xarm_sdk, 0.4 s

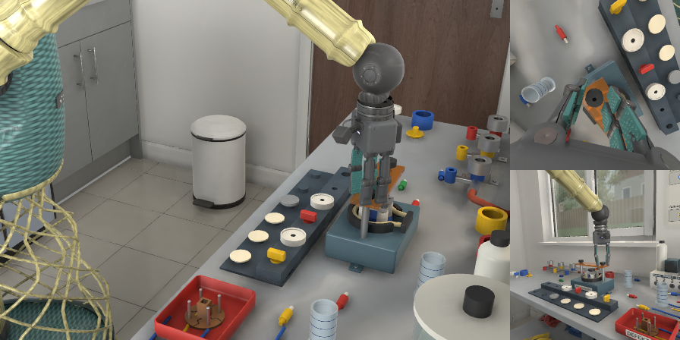R 871 -367 158, 1 0 -100, -28 96 0, 36. Camera 680 -1482 747, -1 90 -45, 100 2 1
arm.set_servo_cartesian([870.9, -366.8, 157.7, -179.8, 0.5, -163.7])
arm.set_gripper_position(274)

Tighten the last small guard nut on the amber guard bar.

arm.set_servo_cartesian([870.8, -368.1, 157.8, -179.6, 0.3, -117.0])
